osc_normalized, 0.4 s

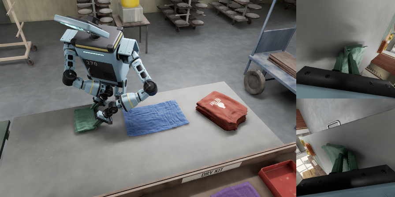R 321 24 823, 40 -58 -71, -40 59 -70, 17. L 481 128 823, 40 -59 -70, 39 -58 71, 16. Base. Camera 1360 771 2004, -73 -19 -66, -28 96 3

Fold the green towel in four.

[-0.034, 0.054, 0.073, 0.093, 0.057, 0.000, 0.52, -0.034, 0.054, 0.071, 0.092, 0.075, 0.002, 0.52, 0.000, 0.000, 0.000]
